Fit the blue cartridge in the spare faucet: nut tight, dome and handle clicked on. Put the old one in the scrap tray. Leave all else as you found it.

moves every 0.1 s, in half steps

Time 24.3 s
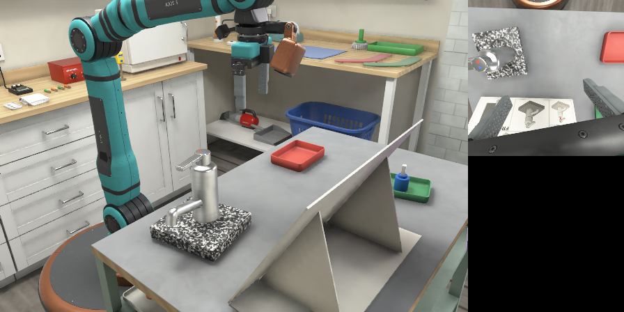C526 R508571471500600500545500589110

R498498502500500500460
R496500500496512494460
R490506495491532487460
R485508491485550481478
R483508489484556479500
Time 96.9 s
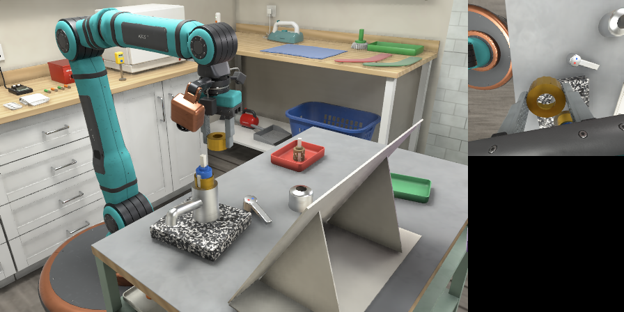C526 R488599473500600500589500454051

R475412410500458500500
R472420403498458502500
R472438403498458502500
R473458410498458500500
R480502430500464500500
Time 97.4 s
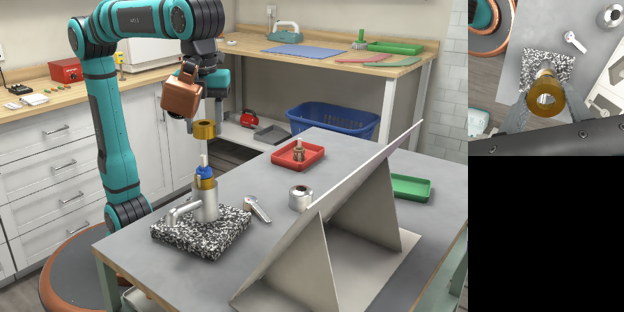C526 R481583450500600500599500490051

R487558463500474500500
R495592488498486502500
R498590502498494500500
R500562504
R498530504
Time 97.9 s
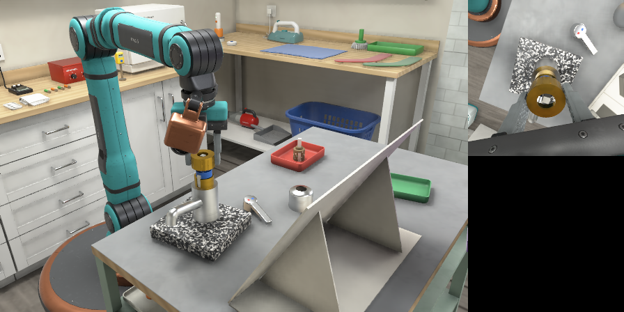C526 R481599447500600500600500499051

hold
hold
hold
R500498502
R500502502
R500506502
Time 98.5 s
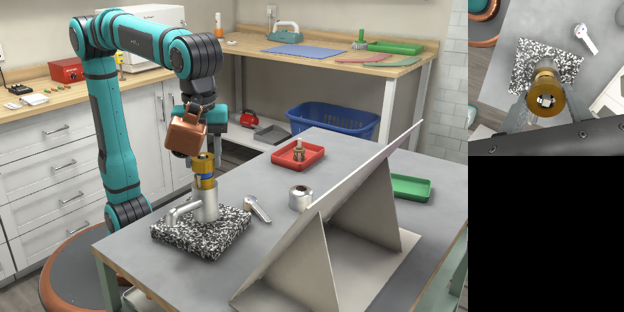C526 R481600447500600500600500499051

R500510502
R500510502
R500510502
R498510502
R498510502
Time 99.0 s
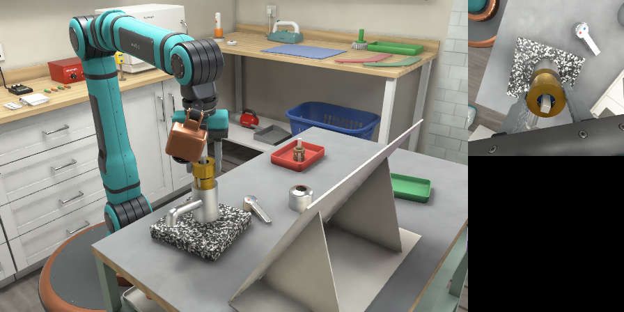C526 R481603447500600500600500499051

R498510502
R498510502
R500510502
R500506502
hold
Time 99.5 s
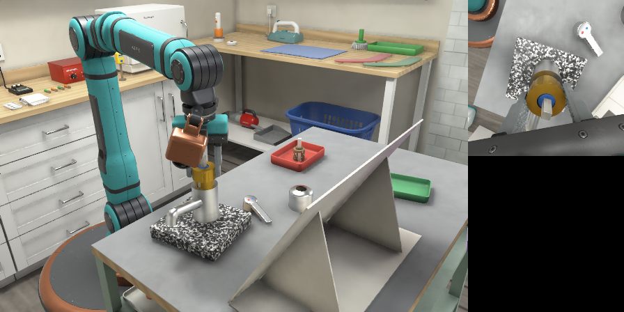C526 R480606447500600500600500499051

R500496502
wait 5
R500496500500502500500
R500496500500510500500
R500498500500546500500
R500498500500584500500
R500498500500608500500
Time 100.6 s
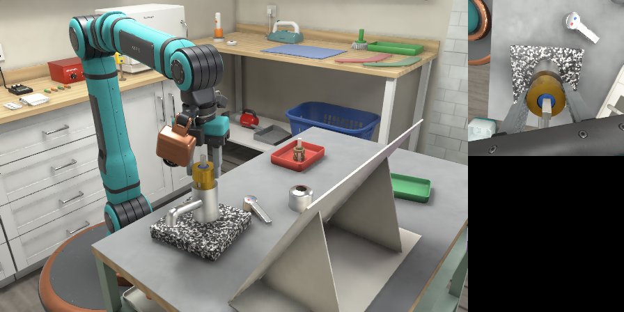C526 R481606447500600500594500466051

R500498500500616500500
R500498500500618500500
R500498500500618500500
R500498500500618500500
R498498500500618500500
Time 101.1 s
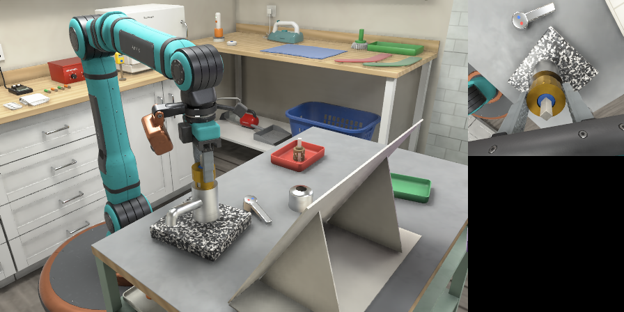C526 R481606447500600500538500407051

R498498500500618500500
R498498500500618500500
R498498500500618500500
R498498502500612500500
R498498502500578500500
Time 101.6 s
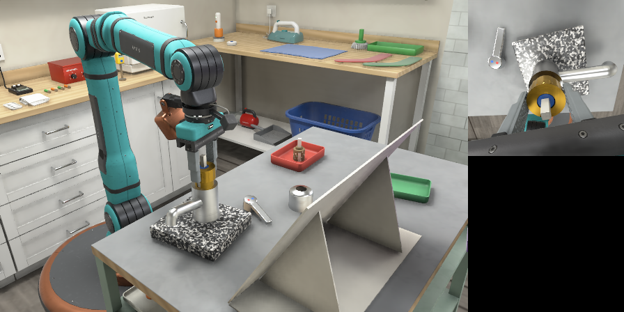C526 R481606447500600500449500414051

hold
hold
hold
R498500502500498500510
R498500502500490500500
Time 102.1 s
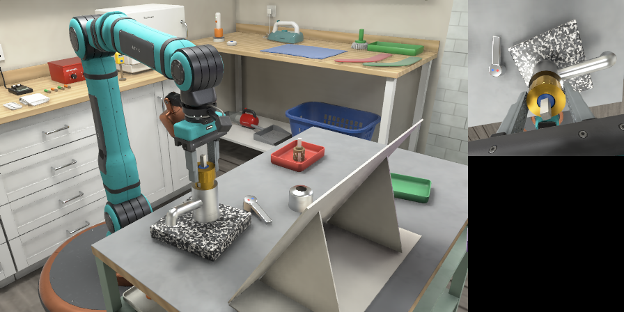C526 R481606447500600500436500423061

R498498502500452500500
R500498502500410500500
R500498502500380500500
R500498502500372500500
R498498502498370500500
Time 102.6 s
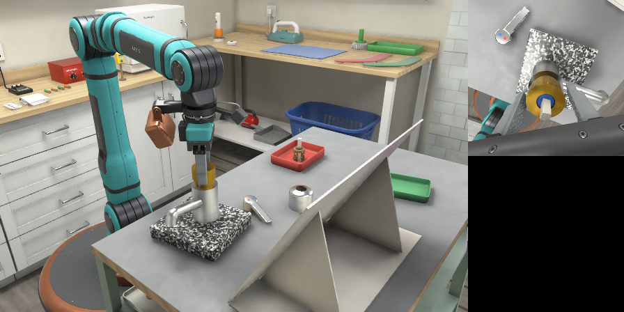C526 R481606447500600500508500400061

R498496502498370500500
R498498502498370500500
R500498502500370500500
R500498502500372500500
R500498502500372500500
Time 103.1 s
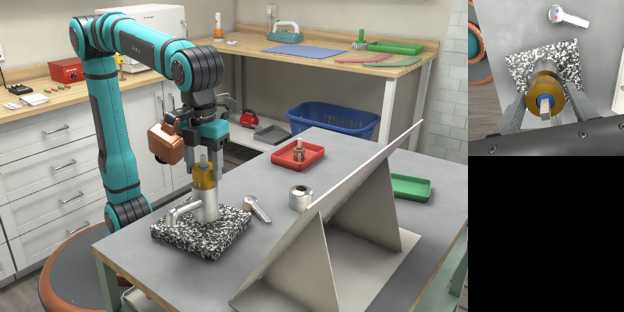C526 R481606447500600500585500447061

R498498502498372500500
R498498502498370500500
R498496502498370500500
R498496502500370500500
R500498502500372500500
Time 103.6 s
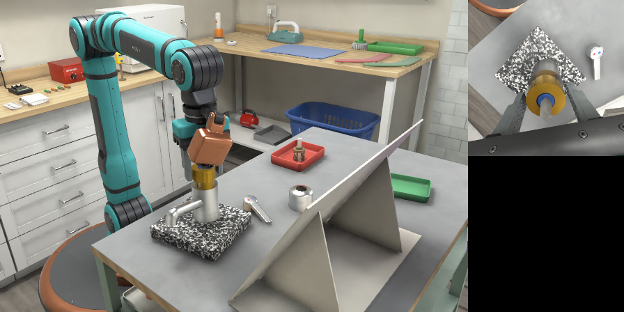C526 R481606447500600500589500546061

R500498502500372500500
R500498502500372500500
R498498502500370500500
R498498502500370500500
R498498502500370500500
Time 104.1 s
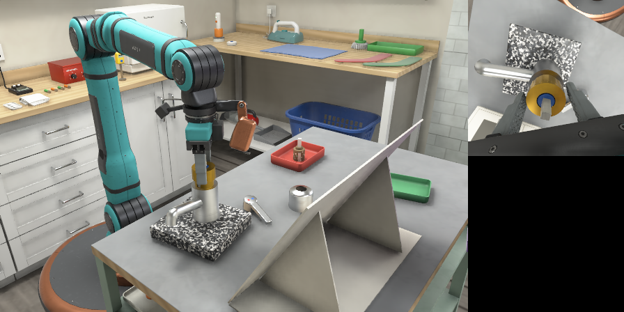C526 R481606447500600499496501600061

R498498502500372500500
R498498502502372500500
R498498502502372500500
R500498502500378500500
R500498502500416500500
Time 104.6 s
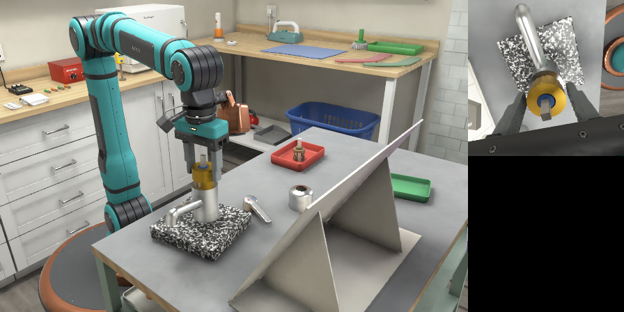C526 R481606447500600500414501551061

R500498502500460500500
hold
hold
R498496502
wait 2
R498498502500502500460
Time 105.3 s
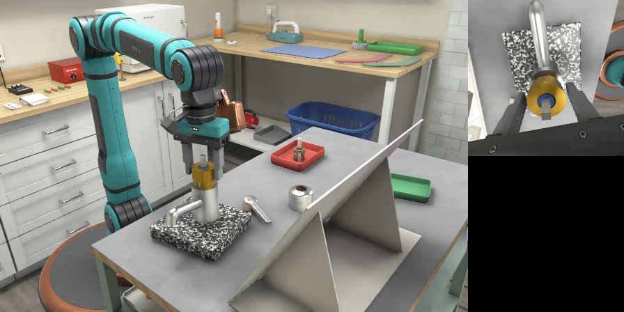C526 R481606447500600500410500543061

R498498502500510500460
R498498502500548500460
R500498502500592500490
R500498502500620500490
R500498502500628500490
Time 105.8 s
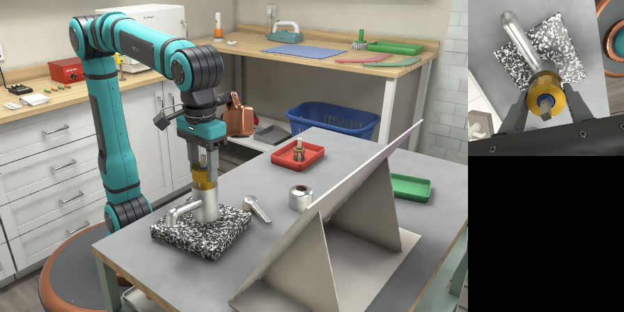C526 R480606447500600500439500579051

R500498502500630500500
R500498502500630500500
R500498502500630500500
R500498502500628500500
R500498502500628500500
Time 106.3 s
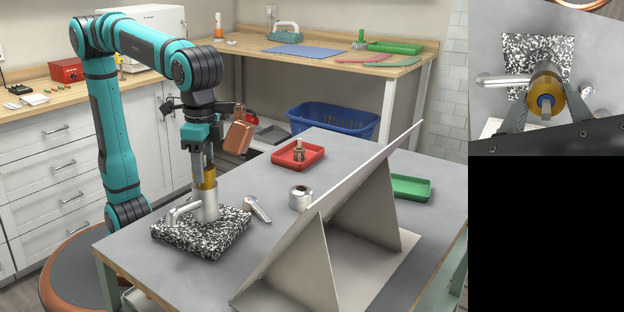C526 R480606447500600500537500593051

R498498502500630500500
R498498502500630500500
R498498502500630500500
R498498502500628500500
R498498502500630500500
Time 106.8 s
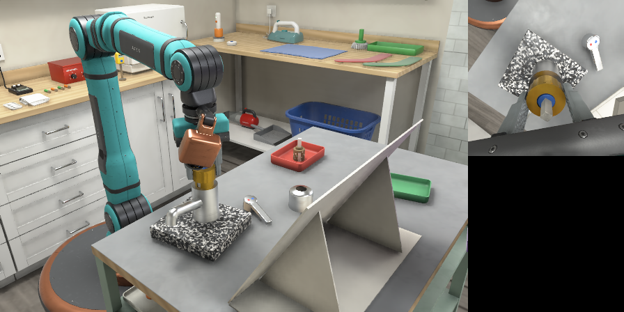C526 R480606447500600500599500516051

R498498502500630500500
R498498502500630500500
R498498502500628500500
R498498502500628500500
R498498502500630500500
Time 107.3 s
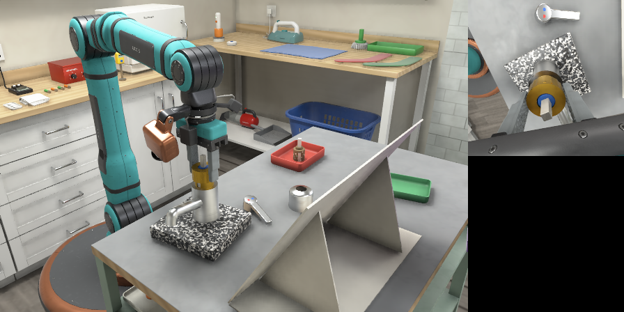C526 R481606447500600500572500431051

R498498502500630500500
R498498502500630500500
R498498502500628500500
R498498502500628500500
R498498502500622500500
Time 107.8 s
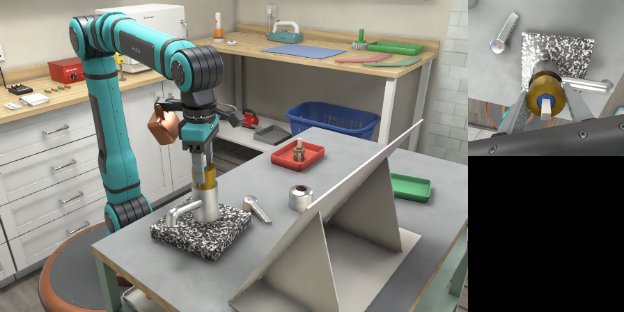C526 R481606447500600500468500405051

R498498502500584500500
R498498502500540500500
hold
hold
hold
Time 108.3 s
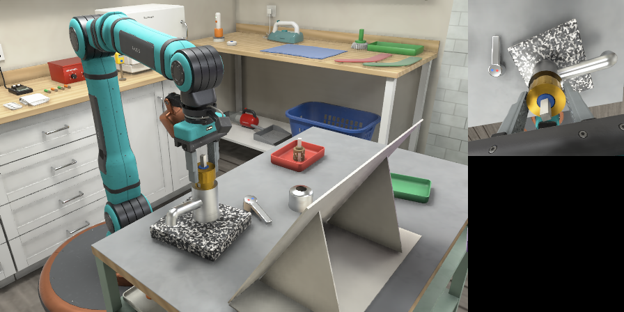C526 R481606447500600500436500423051

R498498502500498500510
R498498502500490500500
R498498502500452500500
R498498502500408500500
R498498502500380500500
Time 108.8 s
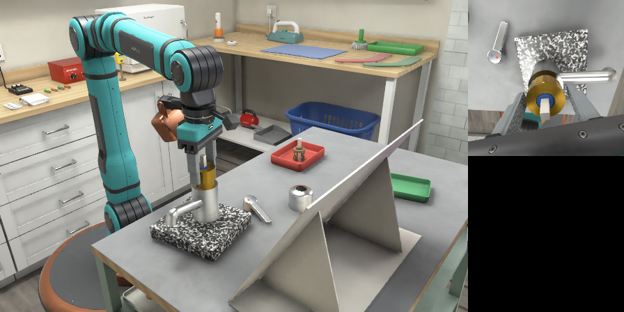C526 R480606447500600500468500405061

R500498502500372500500
R500498502500370500500
R500498502498370500500
R498498502498370500500
R498498502498372500500
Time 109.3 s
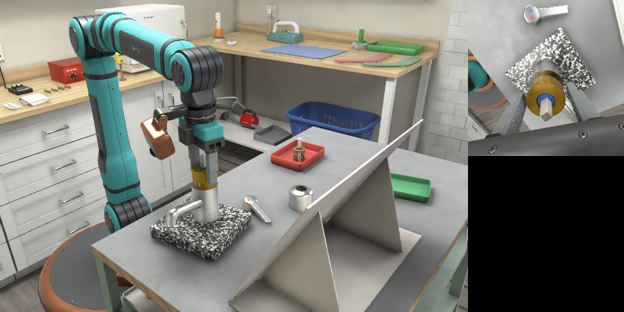C526 R480606447500600500556500417061

R498498502500372500500
R500498502500372500500
R500496502500370500500
R498496502500370500500
R498498502500370500500
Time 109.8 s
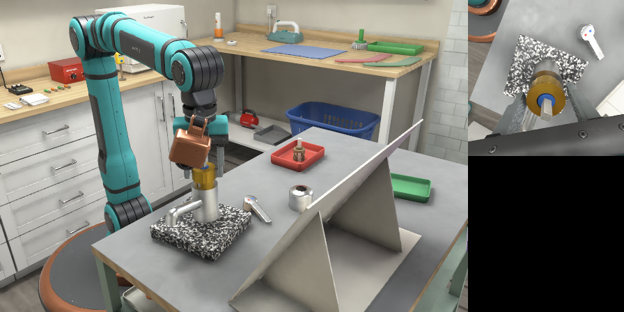C526 R480606447499600500599501516061

R498498502500372500500
R500498502500372498500
R498498502500372498500
R498498502500370500500
R498498502500370500500
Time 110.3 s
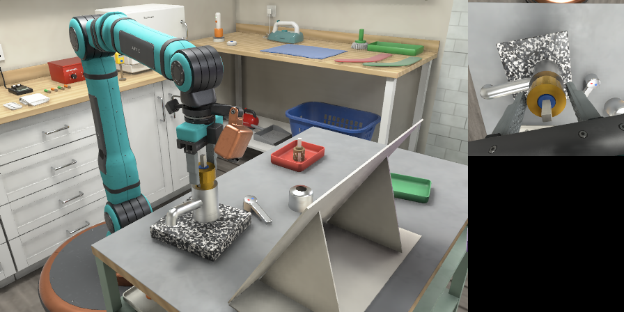C526 R480606447500600500546500589061

R500498502500370500500
R498498502500372500500
R498498502500372500500
R498498502500372500500
R500498502502370500500
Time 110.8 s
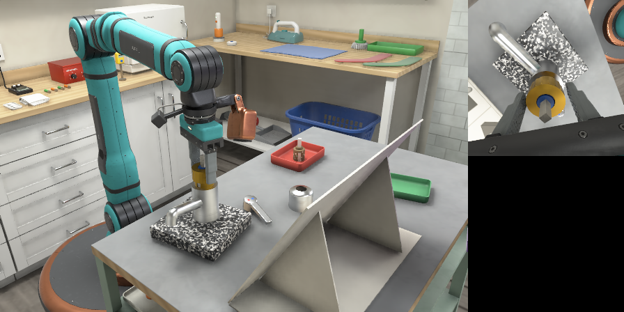C526 R480606447500600499439501580061

R500498502502378500500
R500498502502416500500
R498498502500460500500
hold
hold
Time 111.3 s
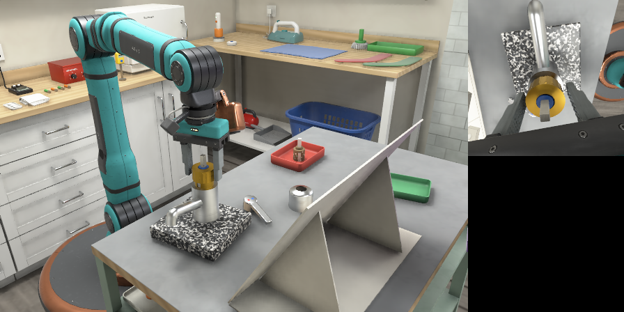C526 R480606447500600500409500543061

hold
R500498502500504500460
R500496502500512500460
R500496502500550500460
R498498502500590500490
R498498502500620500490
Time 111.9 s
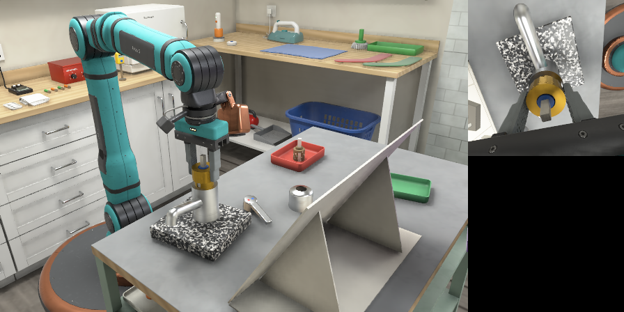C526 R480606447500600500419500558051

R498498502500628500490
R498498502500630500500
R498498502500630500500
R498498502500630500500
R498498502500630500500
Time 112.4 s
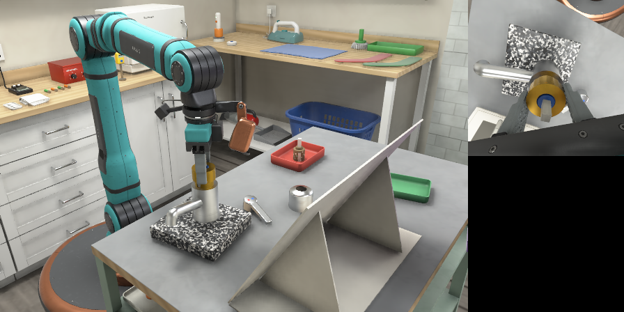C526 R480607447500600500517500599051

R498498502500628500500
R498498502500628500500
R498498502500630500500
R498498502500630500500
R498498502500630500500
